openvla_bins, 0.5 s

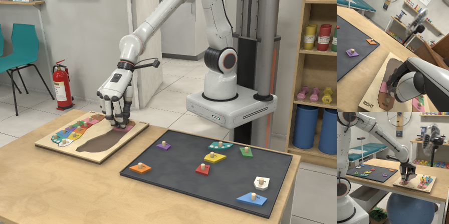R -172 38 1283, 5 93 38, -51 35 -79, 1, tips 22 54 177, 34 76 179, 9 77 178, -14 58 88, -31 57 80. Camera 588, -4 -91 -40

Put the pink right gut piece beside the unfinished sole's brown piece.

128 128 128 128 128 128 25 128 122 129 129 137 129 128 135 129 127 127 133 129 127 131
